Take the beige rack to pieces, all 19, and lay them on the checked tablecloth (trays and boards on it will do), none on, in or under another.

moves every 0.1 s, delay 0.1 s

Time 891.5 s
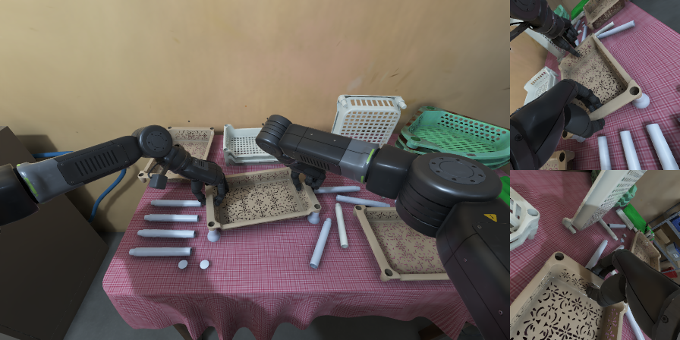C541 R539614363499600500598501521009t515532624i523559625m506553624r490541557l478541552e570556302 L474614349500600500402500479015t515471624i524441626m506441625r490457556l478458551e402557286 E500531

R501498499r500501499 L500497499
R501496499 L500496499
R501491499 L500492499
R501487499 L500487499
R501481499 L500480499e500488500
R501476499 L500476499
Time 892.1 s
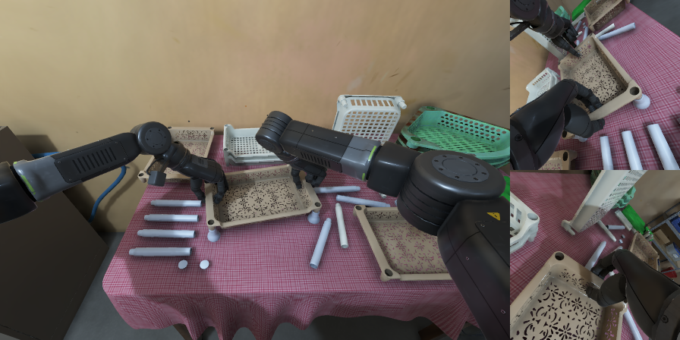C541 R539611363499600500598501521009t515532624i523559625m506553624r490542556l478541551e570555302 L474611349500600500402500479015t515471624i524441626m506441625r490457556l478458551e402556286 E500531

R501476499e499485500 L500477499
R502481499i499494498m500499500r500501499l500501500e498485500 L501481499
R501489499e498490500 L501488499
R501495499
hold
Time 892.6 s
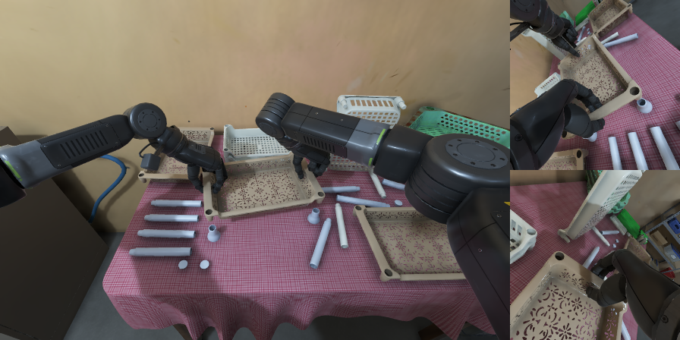C540 R539601363499600500598501521009t515532624i523558625m506553625r490543556l478542551e571548302 L474602349500600500402500479015t516471624i524441626m506441625r490457556l478458551e401551286 E500531

L500499499
hold
R501497500500499500500 L500497497500499500500
R500495502500497500500 L501495495500497501500
R499492505501492499500 L503492489500492501500
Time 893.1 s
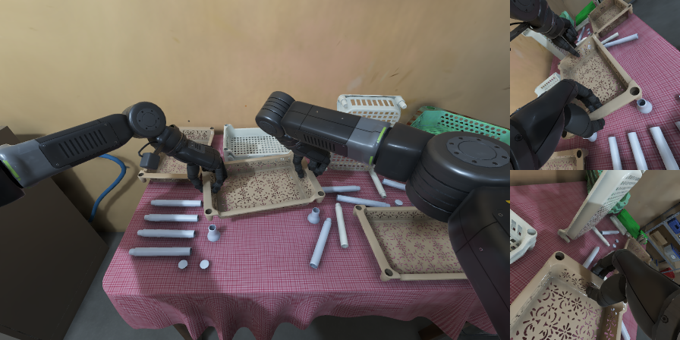C541 R539601363499600499598501522009t515532624i523558625m506553625r490543556l478542551e570548302 L474601349501600500402501479015t516471624i524441626m506441625r490457556l478458551e401550286 E500531

R498489508501488499500 L505489482500488501500
R497489509500486500500 L507488478500486500500
R497490510500485500500 L509490477500485501500
R496493509501484500500 L510493477500485501500e493482492
R495493508501484500500 L511494477500485500500
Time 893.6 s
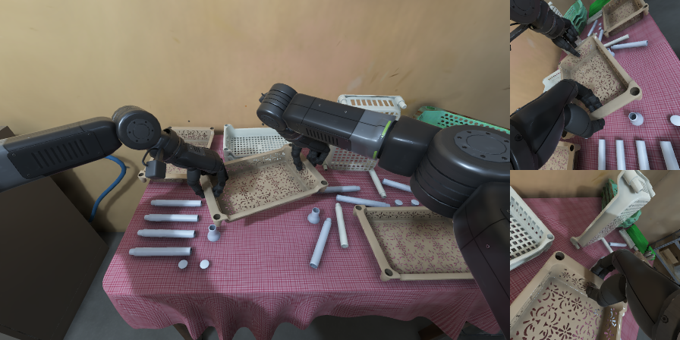C541 R537597368500600499591501542009t515532624i523558625m506553625r490543556l478542551e571545302 L477597340500600500409500458015t515471624i524441626m506441625r490457556l478458551e395545281 E500531

R494494506500485500500 L512494477500485500500
R494494506501486500500 L512495478499485501500t500489497i498509497m500504498
R493496505501486500500 L512495480499486501500
R492497504501486500500 L514496479499486501500
R492497504500486500500 L515498479499486501500
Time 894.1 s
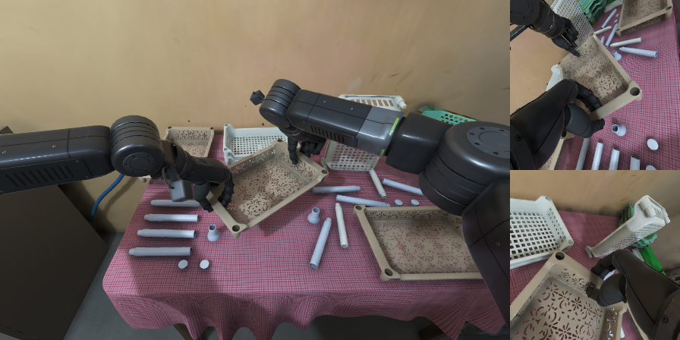C541 R533595372500600499576501565009t515532624i523558625m506553625r490543556l478542551e573544302 L483595329500600501424500435015t515471624i524442626m507441625r490457556l478458551e394537279 E500531

R491498503500485500500e502497499 L515498480499485500500
R490499502501484500500 L516500480499485500500
R489501501501484500500 L518501479500484501500
R487505500501483500500 L520505479500483501500e524494517
R486508499501482500500 L522508480499482500500e530494519
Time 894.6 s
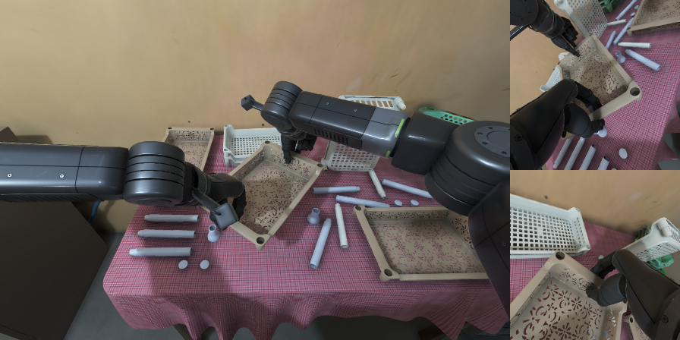C540 R528595374500600499555501584009t515532624i523559625m506553625r490543556l478542551e575543301 L491595319500600500445500417015t515472624i524442626m507441625r490457556l478458551e400534284 E500531

R485513498500482500500 L523514480499482500500
R483519497500481500500 L524519480500481501500m500503499
R483527496501482500500 L523527482500482501500
R487529496501485500500 L519529487499485500500
R491527497501490500500e501513500 L512527492499490500500
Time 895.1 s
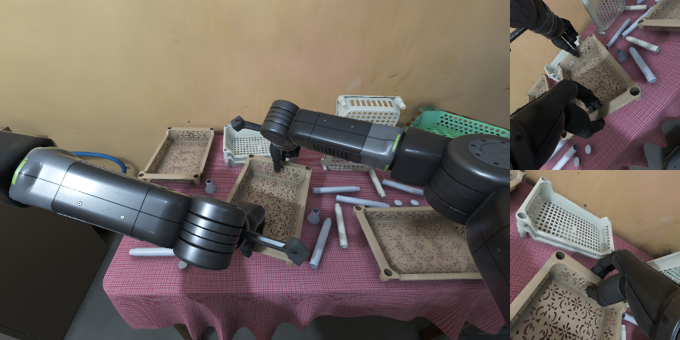C540 R519604373500600499525501597009t515532624i523559625m506554625r490543556l478542551e577549301 L502604309499600501475500403015t515472624i524442626m507441625r490457556l478458551e420536295 E500531

R495520498501495501500e499508501 L505521496500495500500
R497512499 L502514498
R500505499 L500507499
R500502499t500510497 L500503499
R500502499t500508498i499495498m500499500 L500502499t500491498i499507498m499502500
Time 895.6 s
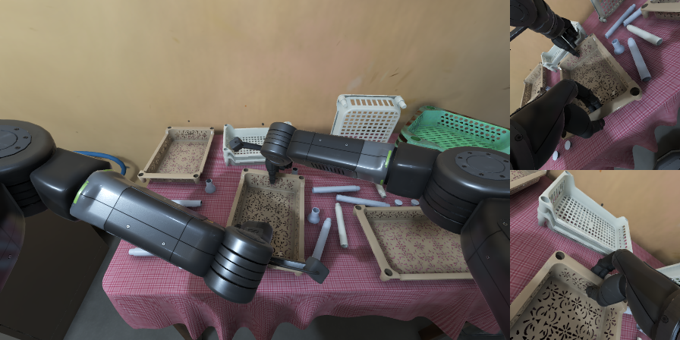C541 R516614372500600499515501599009t515532624i523559625m506554625r490543556l478542551e577553301 L506614307500600500485500401015t515472624i524442626m507441625r490457556l478458551e428543299 E500531

R500501499t500503500i500498500 Lt500497500i500502500m500501500
Rt500499500i500501500m500501500 Lt500501500i500499500m500499500
Rt500499500i500501500 Lt500501500
Rt500498500i500501500m500502500 Lt500501499i500498499m500498499
Rt500498500i500502500m500503500 Lt500502500i500498500m500497500
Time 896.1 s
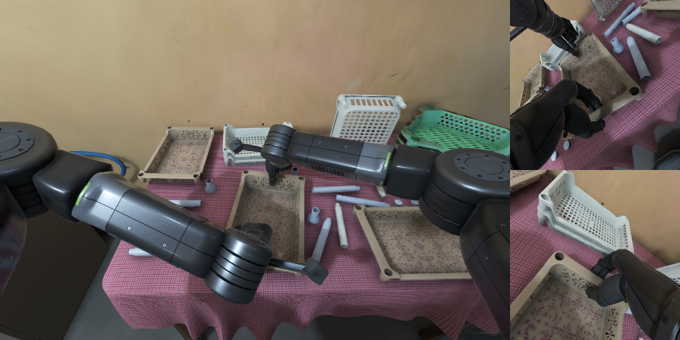C541 R516615372500600500515500599012t515531624i523561626m506555625r490543556l478542551e577554301 L506615307499600500485500401019t515474625i524440626m507440625r490457556l478458551e428543299 E500531

Rt500494500i500505500m500508500r500499501l500499501 Lt500505500i500492500m500493500r500501501l500501501
Rt500490500i500512499m500516500r500499502l501497503 Lt500510500i500486500m500487500r500501502l500502504
Rt500487500i500514500m500518500r500500505l501498506 Lt500509500i500486500m500487500r500502506l500501503
Rt500492500i500510500r500499504l500499504 Lt500504500r500501504l501502503
Ri500504500r500498506l500500502 Li500497500r500501506l501501504
